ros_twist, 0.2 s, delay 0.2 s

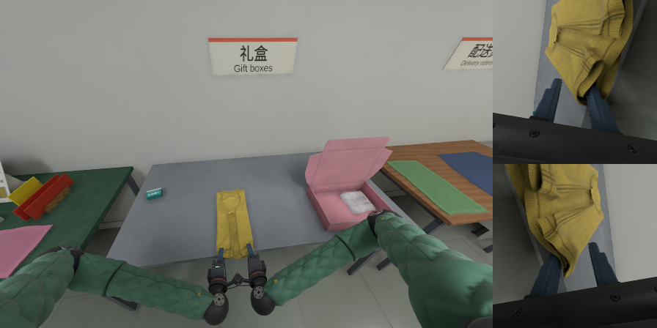R 491 -48 30, 94 14 -32, 32 2 95, 37. L 483 79 29, 94 -3 -33, -33 -2 -94, 36. Base. Camera 147 -7 819, 78 -6 -62, -8 -100 0

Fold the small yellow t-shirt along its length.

right_twist: {linear: {x: -0.019, y: -0.001, z: -0.008}, angular: {x: 0.00, y: 0.00, z: 0.00}}
right_gripper: {position: 0.034}
left_twist: {linear: {x: -0.019, y: -0.001, z: -0.009}, angular: {x: -0.01, y: -0.04, z: 0.00}}
left_gripper: {position: 0.032}
cmd_vel: {linear: {x: 0.000, y: 0.000}, angular: {z: 0.00}}
